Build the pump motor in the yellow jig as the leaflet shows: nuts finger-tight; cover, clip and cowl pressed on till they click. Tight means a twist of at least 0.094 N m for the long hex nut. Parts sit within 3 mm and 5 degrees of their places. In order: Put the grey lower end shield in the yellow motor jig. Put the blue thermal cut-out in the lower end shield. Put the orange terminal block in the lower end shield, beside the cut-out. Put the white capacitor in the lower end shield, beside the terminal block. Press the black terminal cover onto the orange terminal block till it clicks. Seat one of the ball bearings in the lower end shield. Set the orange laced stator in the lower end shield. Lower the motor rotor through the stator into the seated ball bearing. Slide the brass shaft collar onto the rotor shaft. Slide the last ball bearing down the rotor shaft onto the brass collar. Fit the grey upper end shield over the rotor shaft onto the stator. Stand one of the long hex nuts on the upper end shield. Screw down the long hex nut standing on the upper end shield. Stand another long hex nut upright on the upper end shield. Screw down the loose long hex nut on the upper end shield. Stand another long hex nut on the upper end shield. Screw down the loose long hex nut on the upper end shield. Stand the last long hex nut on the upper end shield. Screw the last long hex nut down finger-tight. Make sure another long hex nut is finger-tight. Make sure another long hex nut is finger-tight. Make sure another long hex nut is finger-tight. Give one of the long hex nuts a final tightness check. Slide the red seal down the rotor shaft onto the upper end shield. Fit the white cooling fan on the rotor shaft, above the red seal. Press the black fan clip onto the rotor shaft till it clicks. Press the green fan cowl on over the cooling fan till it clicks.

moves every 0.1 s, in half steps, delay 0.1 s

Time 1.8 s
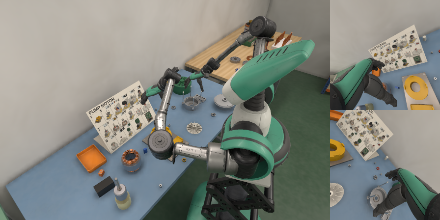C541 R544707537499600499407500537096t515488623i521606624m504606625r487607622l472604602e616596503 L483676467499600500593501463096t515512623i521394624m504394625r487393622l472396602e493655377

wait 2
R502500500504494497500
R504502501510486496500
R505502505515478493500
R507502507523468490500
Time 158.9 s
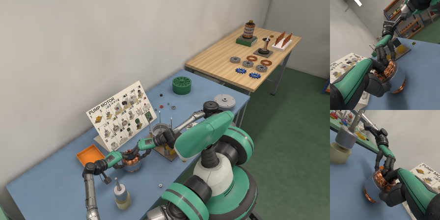C541 R456744428456590493411455487021t515530624i524566625m508566625r490540561l479540555e565715490 L438744419530589534441545433022t516471624i523435625m506434625r491460562l479461555e440709313

Lt503468486m499517492l500500498
R500496500r500501497l500501498 L500496498t503467486i498519493r500500497l500500498
R500482500 L500482500t503466485m499518492r500499497l500499498
R500464500 L500464500t504464484i497521492m500519491
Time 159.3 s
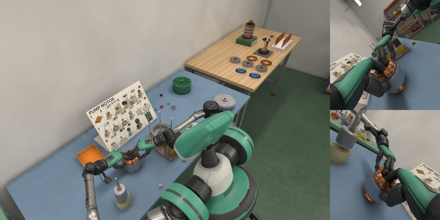C541 R456744428456590493411456486021t516530624i524566625m508566625r490541558l479541553e565715490 L438744419530590533441544432021t515471624i524435625m506434625r490460559l479460553e440709313

R500436500501500504500r499501499l500501498 L500436498t504460481i496522491m500521490l500499499
R504412497 L502412498504500499500t504460480i497522491m499520490r500499499l500499499
R510396496 L503396495e500472502
R508396497t505540480r500502499 L502396498r500499499e499470506
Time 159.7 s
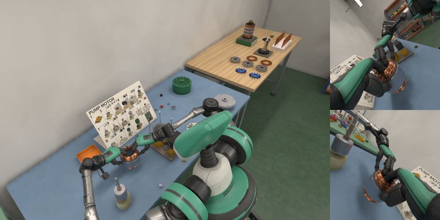C541 R456733428457590493411456486021t516530624i524566625m508565625r490542557l478542551e564710490 L438732419529590533441544432021t516472624i523436625m507436625r490459557l478459551e440707313

R506398499 L500398498e498472511
R504404499 L500404498e499476508
R504402499 L500404498e500474510
R506402499 L502402498e500474512
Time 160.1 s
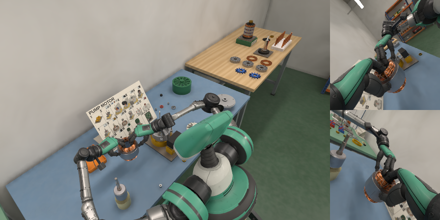C541 R456714428457590493411456486021t516530624i524566625m508565625r490543556l478542551e564700490 L438714419529590533441544432021t516472624i524436625m506435625r490458556l478459551e439701314

R506402499 L502402498e497472521
R506402501 L502402498e498474523
R504408501 L502408498e498482523
R506416499 L502416498
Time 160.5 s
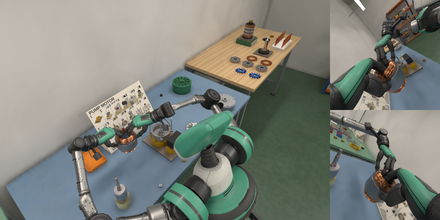C541 R456697428457590493411456486021t516530624i524566625m508565625r490543556l478542551e562691488 L438696419530590533441544432021t516472624i524436625m506435625r490458556l478459551e439696318

R506434499 L502434498
R506450499 L502450498
R506468501 L502470498
R506482499
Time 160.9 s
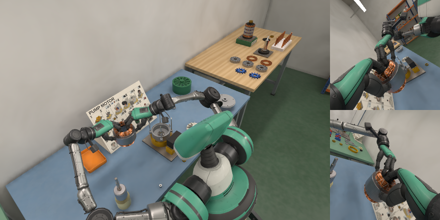C541 R456686428457590493411456486021t516530624i524566625m508565625r490543556l478542551e560686486 L438686419529590533441544432021t515472624i524436625m506435625r490458556l478459551e438692323

hold
hold
R506490499 L501490496 B501497501
B503488502
B506475505
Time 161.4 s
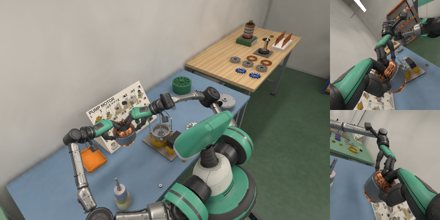C541 R456686428457590493411456486021t516530624i524566625m508565625r490543556l478542551e560686486 L438685419530590533441544432021t515472624i524436625m506435625r490458556l478459551e439692323

Rt503539480 B508463508
B511452510
B513443511
B515438513
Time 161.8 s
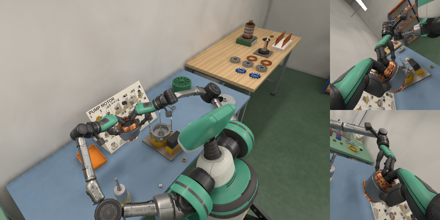C541 R461686438457590493411456484021t516530624i524566625m508565625r490543556l478542551e564686498 L443685429529590533442544431021t515472624i524436625m506435625r490458556l478459551e446692333

B516436514
B516436514
B514439513
B513446511
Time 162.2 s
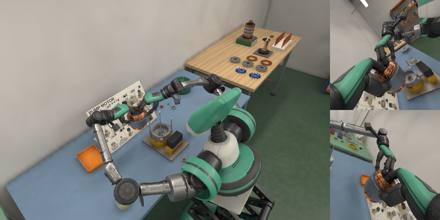C541 R471686459457590491412456481021t516530624i524566625m508565625r490543556l478542551e571686522 L453685448528590534445544429021t515472624i524436625m506435625r490458556l478459551e459692352

B511455509
B508467507
B504480505
hold
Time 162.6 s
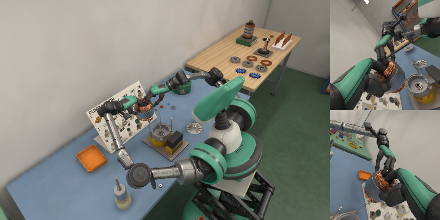C541 R478686474457590489413456479021t516530624i524566625m508565625r490543556l478542551e576686539 L460685463526590535447544427021t515472624i524436625m506435625r490458556l478459551e469692367

hold
hold
hold
hold
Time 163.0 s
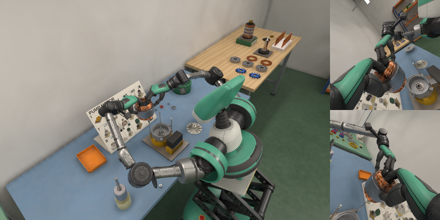C541 R478686474458590489413456478021t516530624i524566625m508565625r490543556l478542551e576686541 L460685463526590535447544427021t515472624i524436625m506435625r490458556l478459551e470692368

hold
hold
hold
R520490501500494500500 L521490495500494500500
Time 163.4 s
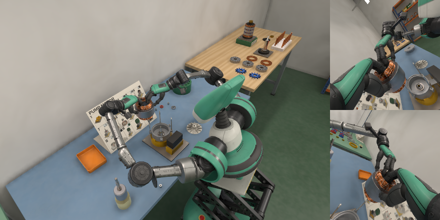C541 R478686475457590489413456478021t516530624i524566625m508565625r490543556l478542551e576686541 L460685464526590535447544427021t515472624i524436625m506435625r490458556l478459551e470692368

R537492506500488500500 L540492498500488500500
R557492511500482502500 L562492496502482500500
R567494513499478504500 L576492496504478499500
R575498514499474504500 L586496496504474501500
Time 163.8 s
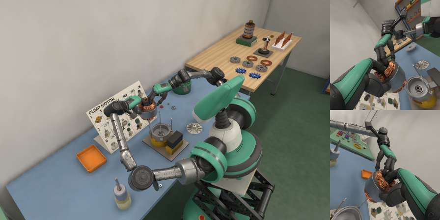C541 R483686476460590487414457472021t516530624i523566625m508565625r490543556l478542551e580688543 L467686463524590536453543423021t515472624i524436625m506435625r490458556l478459551e471693363

R575506514500474502500 L586504496502474500500
R556522509500480502500 L564520496502482500500
R531536505498488502500i498479492m498479489 L536536496504490499500
R512538500 L512538496e510516474
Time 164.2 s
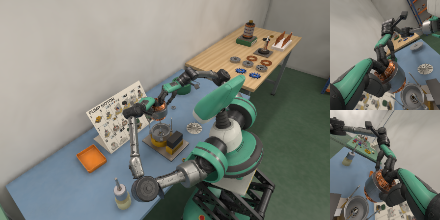C541 R497689478461590480420457459021t516530624i523566625m508565625r490543556l478542551e592695548 L482689463517591539465542416021t515472624i524436625m506435625r490458556l478459551e476694352

R504528499 L502526498e507510483
R506508497t502539480i497480493 L501508496e505502491
R508496497 Le501502496
L504490497
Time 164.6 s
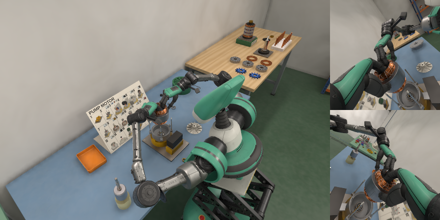C541 R497697479462590479420457458020t517529624i525566625m510564625r490543556l478542551e595699549 L483696463516590540467543416021t515472624i524437625m506436625r490458556l478459551e477697349

hold
hold
R506490497500498502500
hold
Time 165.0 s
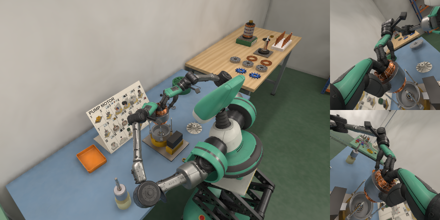C541 R497697479462590479420457458020t517529624i526565625m510564625r490543556l478542551e595699549 L484697463516590540467543416021t515472624i524437625m506436625r490458556l478459551e477697349

hold
R506504499 L502502500
R507518503 L502518502
R506536501 L502536502
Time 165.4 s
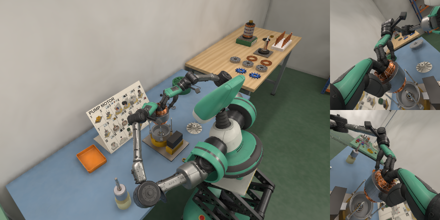C541 R497697479462590480420457457020t517529624i526565625m510564625r490543556l478542551e595699549 L484697464516590540467543416021t515472624i524437625m506436625r490458556l478459551e477697349

R506548499e521522505 L502546500
R508556497e521522503 L502556498
R508558497e521524503 L501558496
R508556497e518524501 L501556496
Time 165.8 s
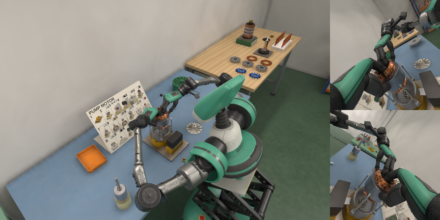C541 R497708479462590480420457457020t517529624i526565625m510564625r490543556l478542551e598703550 L484708464516590540467543416021t515472624i524437625m506436625r490458556l478459551e478700347

R506552497t503540480i496481493m495479488e516522501 L501552496
R506540497e514518500 L502540498m499520489r499499500
R508528497e512514500 L501528496
R506510499e510508500 L501508496
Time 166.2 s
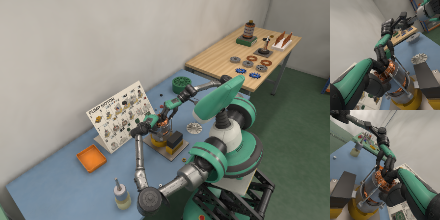C541 R498720479463590480420457457021t517529624i525566625m508564625r490543556l478542551e601708550 L484720464517590540467543416021t515472624i524437625m506436625r490458556l478459551e479703345

Rm497479489e504502499
L502490498
hold
Ri497480493m500480490
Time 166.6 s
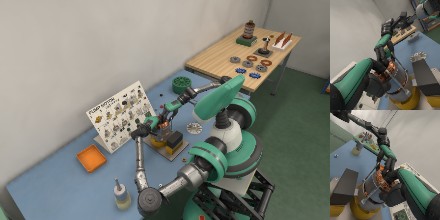C541 R498723479462590479421457457021t515530624i524566625m505565625r490543556l478542551e601709550 L484723464516590540467543416021t515472624i524437625m505435625r489457556l478459551e480704344

hold
hold
R506492499 L503492495
R506496499500500502500 L503496493
R506500497 L503500493504500499500
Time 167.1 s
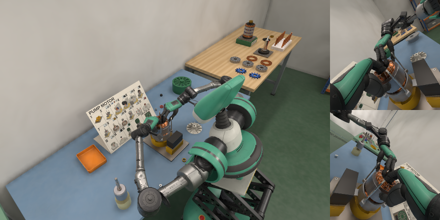C541 R498723479462590479421457457021t515530624i524566625m505565625r490543556l478542551e601709550 L484723464516590540467543416021t515472624i524437625m505436625r489457556l478459551e480704344

R504502499 L501500496m501521488
R504500499 L501500496
R504500499 L501500496i496522491m499520489
R506500499 L503500495t504459480m495516492
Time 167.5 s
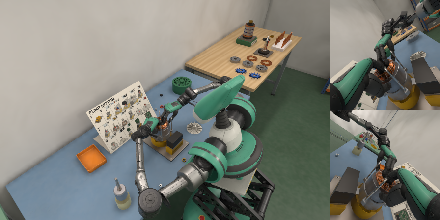C541 R498725479463591480421458456021t515530624i524566625m505565625r490543556l478542551e601710550 L484725464516590540467544416021t516472624i525437625m512437625r489457556l478459551e480704344

R506502499 L505500495
R506502499t504539481i498479492 L503500495t506460480i498521491m496518490
R506502499 L501502496
R504504499500500502500 L501502496
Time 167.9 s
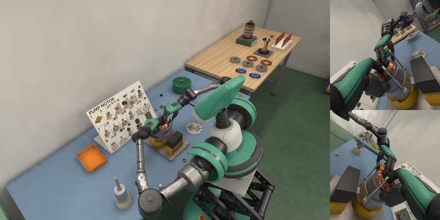C541 R498726479462590480421457457021t515530624i524566625m505565625r490543556l478542551e602711550 L484726464516590541467544416021t514471624i523436625m507435625r489457556l478459551e480705344

L502502498i497522491m498521489
L502502498
R502492500500500500500 L500492498500500500500
hold
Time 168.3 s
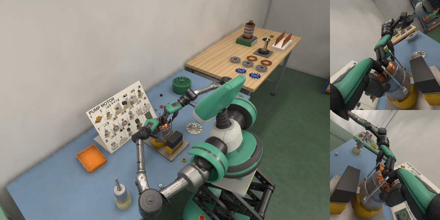C541 R498726479462590480421457457021t515530624i524566625m505565625r490543556l478542551e602711550 L484727464516590541467544417021t513471623i521436625m505435625r489457556l478459551e480705344

hold
hold
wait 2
R504502497t501523492i498488497m500488495 L500502498t504477492i500512496m500513494
Rt500502500i500499500m500499500 Lt500498500i500501500m500501500
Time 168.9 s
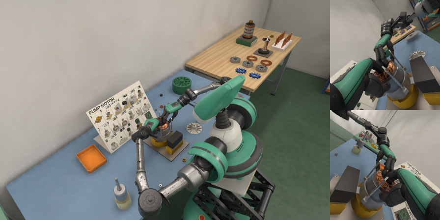C541 R497726479462590480420457457021t515530624i525566625m505565625r490543556l478542551e601711550 L484726464516590540467543416021t513471623i521436625m505435625r489457556l478459551e480705344

R504502499t500499500i500501500m500501500 Lt500501500i500499500m500499500
Rt500499500i501501500m499501500 Lt500501500i499499500m499499500
Rt500499499i500501499m499502499 Lt500501500i500499500m499499500
R502500498t500498500i500501500m500502500 L502498500t500502500i500498500m500498500
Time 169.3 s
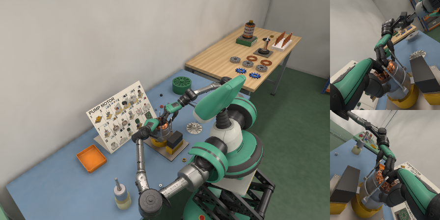C541 R498726479461590480421457457026t515527624i525569626m505567626r490543556l478542551e602711550 L484727464516590541467544417026t513473624i521433626m505432626r489457556l478459551e480705344

R502494498t500492500i500506499m500507499r500499502l500499501 L502494500t501508500i501493500m500494499r500502502l500501502
R502486500i500507500m501507500r500498506l501498505 L502486500t502508500i502493500m501493499r500501504l501502505
R500474500t500495501i499505500m501503500r500499504l500498504 L502474500t501505501i502496500m501496500r501503505l500501504
R500462500t500499500i499500500r500497504l500500505 L500462500t501500500i501500499m501500500r500501506
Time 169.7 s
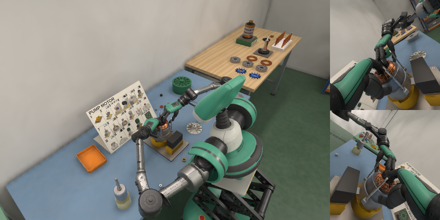C541 R498725479461590480421457457039t515521624i524575625m506574625r490542559l478540553e602711550 L484725464516590541467544417039t514480624i522426626m505426625r490459559l478460554e480705344

R500456500i500497500r500498504l500499504 L500456500l500500502
R500458500i500497500l501499504 L500458500i500501500r500499503
R500474500 L502474500r500500502
Rr500500502 Lr500500502l500500502
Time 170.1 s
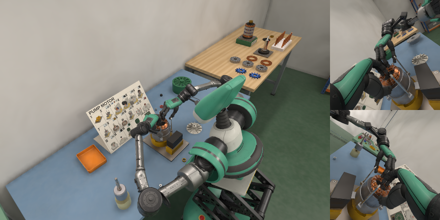C541 R498717479461590480421457457037t515521624i524573625m506573626r490539564l479539558e600708550 L484717464516590541467544417037t515479624i523427625m506427625r490460564l478460557e479703345

hold
Rr500501501l500500501
R502494500r500501501 L500496500t500504500i501496500m500497500l501500501
R502478500 L500478500t500509500i501490500m500491500
R502456502 L500460498t500514500i500485500m500486500
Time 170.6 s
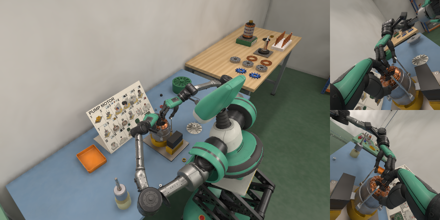C541 R498716479462590480421457457037t515521624i524573625m506573626r490540566l479539560e600707550 L484717464516590541467544417038t515480624i523427625m506426625r490460566l478460558e479703345

R508440509500506500500 L496448488498498498500t500516501i500485500m500484500l500501501
R516432522500512500500e514468500 L488448474495494497500i500490500
R532432546500524500500e542466499 L475462445489488494500t500506500
R545432566500534500500e564470498 L463478419485482492500m500499500
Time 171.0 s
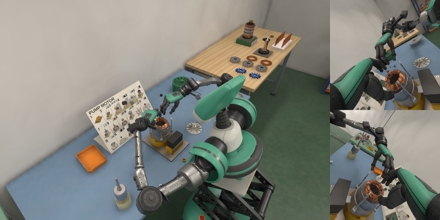C541 R499706481461590481419457460037t515521624i524573625m506573626r490540566l479539560e600703550 L483708462517590540469543415072t515497625i524410626m506409625r490460566l478461560e479701345

R553434577500540500500 L456488406484478488500
R554434580500540500500 L453490400484476486500
R554436580500540498500 L449494401481476485500
R554434580500542498500 L449494401481476485500
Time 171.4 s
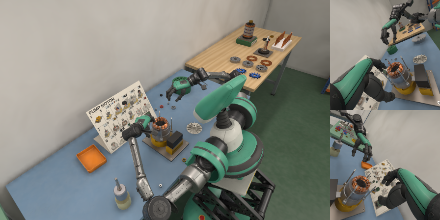C541 R509692496457590492412456482037t515521624i524573625m506573626r490540566l479539560e614698549 L474704443518593533485536408075t515498624i524409626m506408625r490460566l478461560e488702335

R554434580502542498500 L449494401483476484500
R554434582502542498500 L451492399485474482500
R554434582500542498500 L451492399485474482500e525512480
R552436581500540498500e517482491 L451494399485474482500e520512485
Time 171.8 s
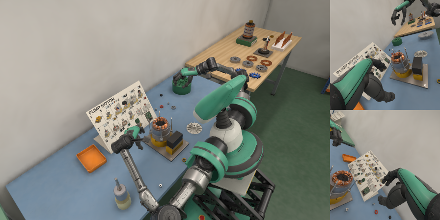C541 R520679513457590504410457508037t515521624i524573625m506573626r490540566l479539560e622695547 L464703423524593527506526404075t515498624i524408626m506408625r490460566l478461560e496704328

R547440577500538498500e511480492 L449494399487474480500e514508488
R544442570502536500500 L449492399489474480500e513504492
R535456553502528500500 L449494399491472479500
R524470537502520498500 L449496399491472479500
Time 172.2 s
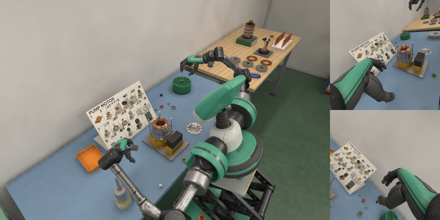C541 R530667529460590514416457532037t515521624i524573625m506573626r490540566l479539560e625692545 L454702402532592524527516405075t515498624i524408626m506408625r490460566l478461560e500706325

R511484518 L449498399491472479500
R503494506500504500500 L451506400493472479500
L457534412495476481500
L466562430495480485500
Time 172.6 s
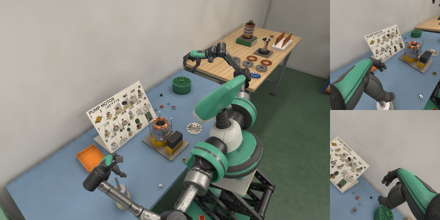C541 R533663534462591518419458540037t515521624i524573625m506573626r490540566l479539560e624690545 L445701382540587527547506412075t515498624i524408626m506408625r490460566l478461560e501706325

L481584460496488490500e522514486
L493586485
R500500502 L500570498
L500546498
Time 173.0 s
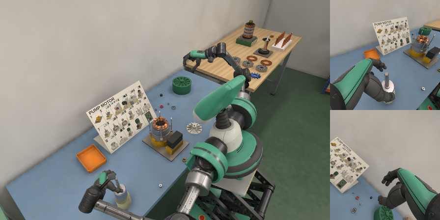C541 R533663534462591518419458540037t515521624i524573625m506573626r490540566l479539560e624691545 L440716372545584530555500417075t515498624i524408626m506408625r490460566l478461560e505708322

L500524500
L500508500
hold
hold
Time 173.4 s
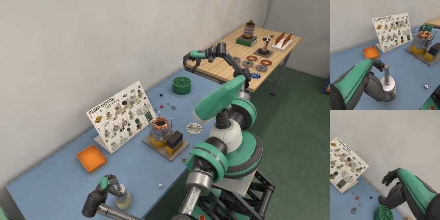C541 R533663534462591518419458540037t515521624i524573625m506573626r490540566l479539560e624691545 L440723372544585530555500417075t515498624i524408626m506408625r490460566l478461560e507709321

hold
L502512498
L503526495
L503534495
L504534497
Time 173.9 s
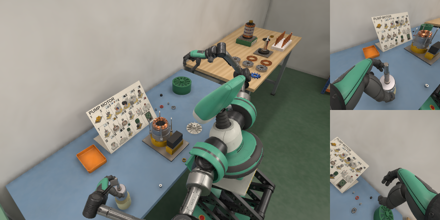C541 R533663534462591518419458540037t515521624i524573625m506573626r490540566l479539560e624691545 L440725372544585529555500417075t515498624i524408626m506408625r490460566l478461560e508709321

L502532498
L500526500
L500516500
hold
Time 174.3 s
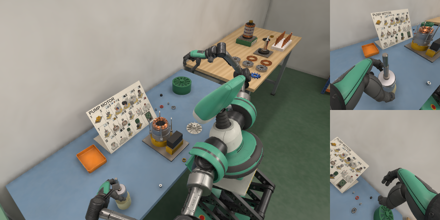C541 R533663534462591518419458540037t515521624i524573625m506573626r490540566l479539560e624691545 L441732372544585529555500417075t515498624i524408626m506408625r490460566l478461560e510709320

hold
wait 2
Lt500494500i500504500m500505500
hold
Li500504500m500505500
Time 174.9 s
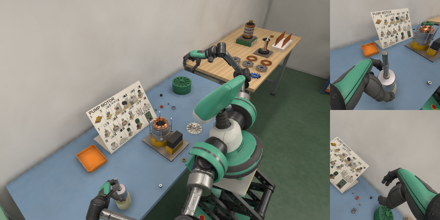C541 R533663534462591518419458540037t515521624i524573625m506573626r490540566l479539560e624691545 L440732372544585530555500417070t515495624i524410626m506411625r490460566l478461560e510709320

Lt500495500i500504500m500505500
Lt500495500i500504500m500505500
Lt500495500i500504500m500505500
Lt500496500i500505500m500501500
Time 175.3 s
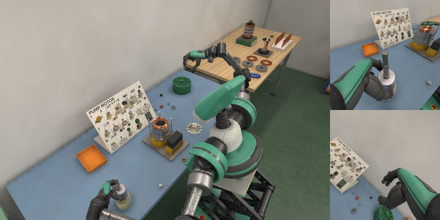C541 R533663534462591518419458540037t515521624i524573625m506573626r490540566l479539560e624691545 L440732372544585530555500417058t515489624i524415626m506416625r490460566l478461560e510709320

Lt500496500i500505500m500499500
Lt500501500i499500500m500499500
Lt501485498i499507499m500509498r500500499l501500499
Lt502468493i499516498m500517496r500500497l501500497
Lt504456486i498524496m499523494
Lr500500497l501500497
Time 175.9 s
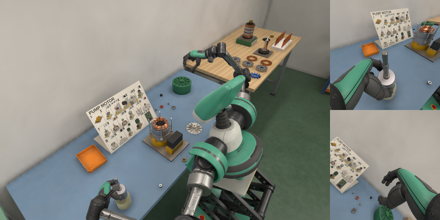C541 R533663534462591518419458540037t515521624i524573625m506573626r490540566l479539560e624691545 L441732372544585529555500417052t515485624i524418625m506418625r490460564l479461558e510709320

Lt504456484i498525495m499524493r500500497l501499497
L500500498
Lr500500497l500500498
Lr500499497l500500498
L500488500
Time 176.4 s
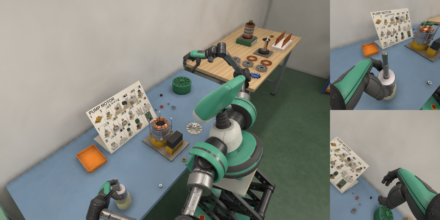C541 R533663534462591518419458540037t515521624i524573625m506573626r490540566l479539560e624691545 L441732372544585529555500417051t515484624i524419625m506418625r490460561l479460554e510709320

L500470500
L500446500r500499498l500499498
L500422500
L501406504
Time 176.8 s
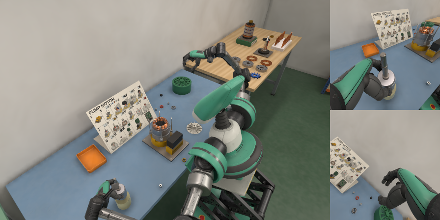C541 R533663534462591518419458540037t515521624i524573625m506573626r490540566l479539560e624691545 L440729371545585529555500417051t513484624i524419625m505418625r490459558l479460553e510709320

R504500501 L503408508t508456484r500499499l500499499
L513422530500498502500
L528440560500496500500e494504503
L540450587500494500500e500506500
